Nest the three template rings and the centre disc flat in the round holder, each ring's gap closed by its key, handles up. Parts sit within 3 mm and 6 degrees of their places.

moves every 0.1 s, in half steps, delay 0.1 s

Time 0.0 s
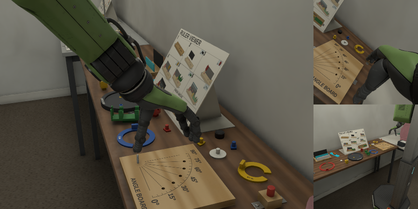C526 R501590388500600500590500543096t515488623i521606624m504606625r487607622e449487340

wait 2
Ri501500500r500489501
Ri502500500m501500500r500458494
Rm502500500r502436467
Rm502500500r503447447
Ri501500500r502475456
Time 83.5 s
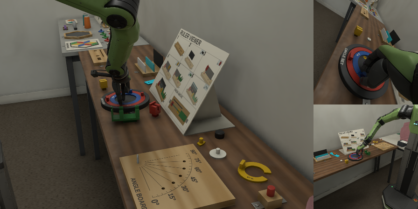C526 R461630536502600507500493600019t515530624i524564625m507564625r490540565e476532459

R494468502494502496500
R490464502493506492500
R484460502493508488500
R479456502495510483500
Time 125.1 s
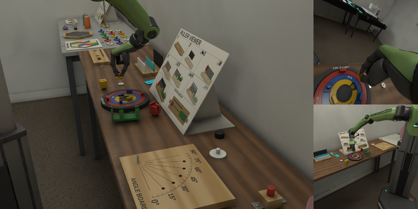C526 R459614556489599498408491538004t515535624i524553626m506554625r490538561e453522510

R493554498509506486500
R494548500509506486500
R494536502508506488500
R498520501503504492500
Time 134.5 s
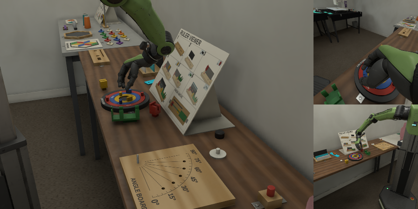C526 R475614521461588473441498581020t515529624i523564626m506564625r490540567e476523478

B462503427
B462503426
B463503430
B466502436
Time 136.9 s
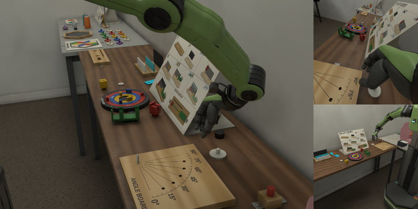C526 R532618447469595498489498599026t515526624i523567626m506567625r490540567e501526408

R541508512502510482500
R534506510502508484500
R529506508502508488500
R517504504502504493500
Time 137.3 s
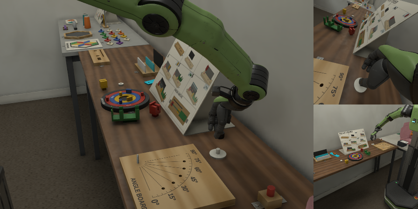C526 R541619449481598501496498600026t515526624i523567626m506567625r490540567e501527409

hold
hold
R500500500500500500500
R500502500
R497520499500504494500
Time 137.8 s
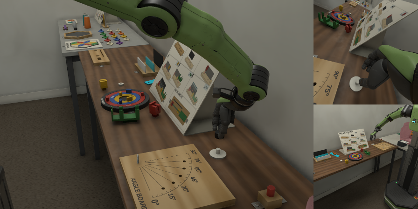C526 R542620449484599502497497600026t515526624i523567626m506567625r490540567e501528409

R496538500500506489500
R497544499501506487500
R497540499501506487500
R497536499502506488500
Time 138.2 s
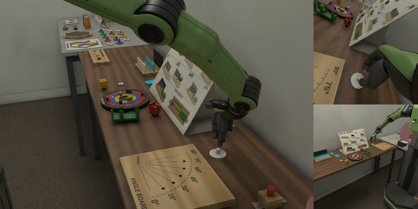C526 R542628449493600503502497600026t515526624i523567626m506567625r490540567e499532406

R498530501503506490500
R500524500503504492500
R499520498502504493500
R499512498500502496500
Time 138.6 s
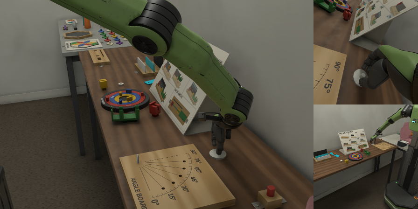C526 R542634449499600505505495600026t515526624i523567626m506567625r490540567e497536405

hold
hold
Rt500504500i500495500m500496500
Ri500494500m500495500
Rt500504500i500494500m500495500
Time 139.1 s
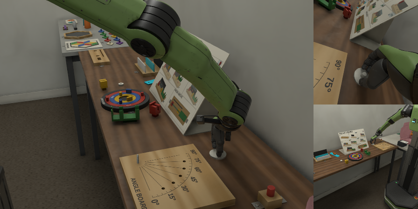C526 R542635449500600505505495600022t515528624i523565626m506566625r490540567e497537405

Rt500504500i500494500m500495500
Ri500494500m500495500
Rt500503501i500494500m500495500
Rt500503501i500494500m500495500
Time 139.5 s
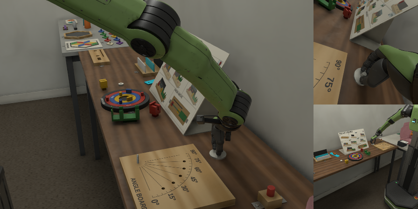C526 R542635449500600505505495600011t515532624i523558626m506559625r490540567e497537405

Rt500504500i500494500m500495500
Rt500506500m500495500
Rt500501499i500498499m500495500
Rt500507498i499495498m500498498r500500499
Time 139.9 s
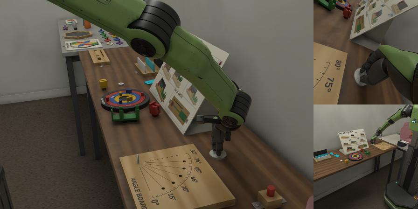C526 R542634449500600505505495600005t515534625i524554627m506555626r490540567e497537405

Rt501510496i499494497m500497497r500500497
R500498500501500502500t500509498i499496499m500500499
R500478500500496506500m500498499r500500497
R503456501499492513500t501506499r500500497
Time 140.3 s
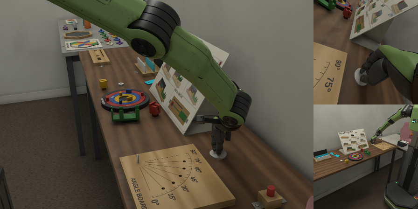C526 R542634449499600506505494600004t515535625i524553626m506555626r490540564e497536405

R503440501498488518500
R503436501499488520500
R503440501497490519500t501507498i499496498r499501498
R503450501497492514500m500496498
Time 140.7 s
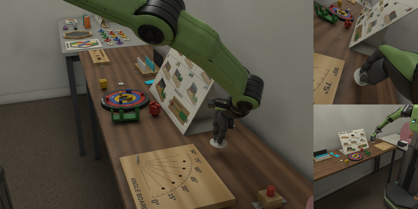C526 R542621449486599504497496600004t515535625i524553626m506555626r490541561e501528409

R500470500497496508500
R498490501499498503500r500501499
Rt501508498
hold
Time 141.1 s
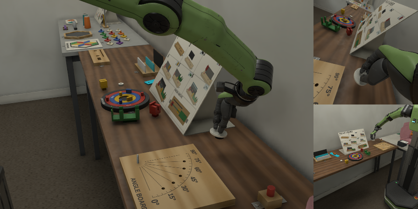C526 R542616449481598502494497600004t515535625i524553626m506555625r490542559e501527410

Rr500499500
Rm500497499
hold
Rr500499500
hold
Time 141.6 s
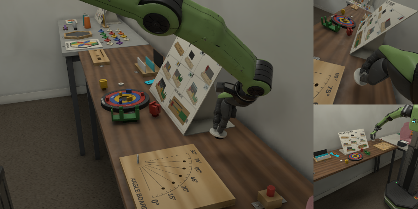C526 R542616449481598502494497600004t515535625i524553626m507555626r490541559e501527410

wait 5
R480502508500498506500
R458504519499496513500
R440504528498494518500
R430504536499494520500
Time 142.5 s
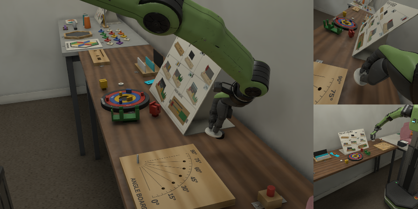C526 R536617452474597501493497600004t515535625i524553626m507555626r490541559e502525410

R424506547500496522500
R423506561501498519500
R436504577502502510500
R449502589503506503500
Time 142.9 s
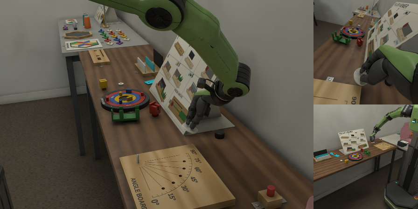C526 R520618463461592500491496599004t515535625i524553626m507555626r490541559e503524413

R461500597505510496500
R466500599507514491500
R468500599508518488500
R467498597510522487500
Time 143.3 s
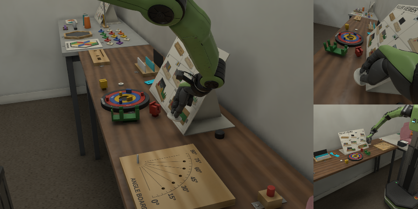C526 R511618485465593507499492600004t515535625i524553626m507555626r490541559e503523418

R465494596511524485500
R462492588510526483500
R461490580510528483500
R461488569511530485500
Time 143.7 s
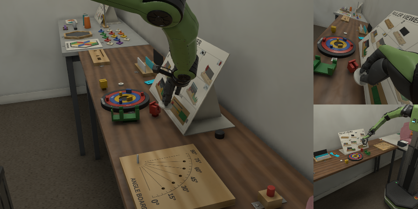C526 R504617505478596519516484597004t515535625i524553626m507555626r490541559e502526420

R460490557511530485500
R461494548509530484500
R459498542505532485500
R458500540501534487500
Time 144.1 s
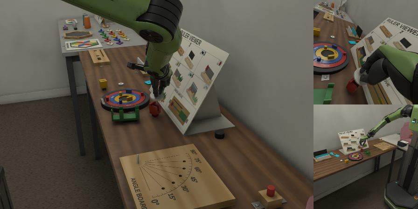C526 R495615517495596529535475590004t515535625i524553626m507555626r490541559e496539418

R455502539496534489500
R455502539488532492500
R458500540483530496500
R463500536483526500500
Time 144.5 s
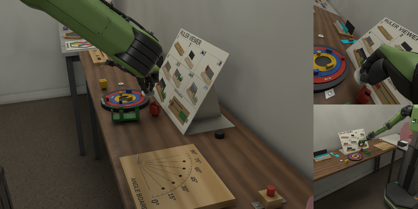C526 R486615525508597523554476580004t515535625i524553626m507555626r490541559e481559425

R471500529482522503500
R477496524482518503500
R482496520484514504500
R484496515488510503500
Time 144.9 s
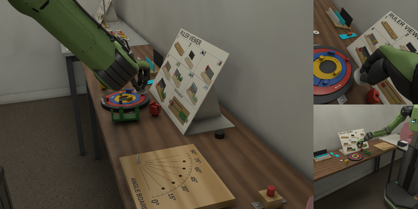C526 R480615531509599509567487573004t515535625i524553626m507555626r490541559e470566436

R490496508
R497498503498502501500
hold
hold
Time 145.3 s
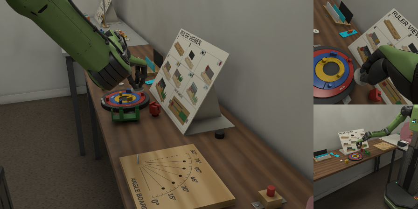C526 R478615533508600504570491571004t515535625i524553626m507555626r490541559e468567439

B501500501
B509500510
B521500524
B527501532
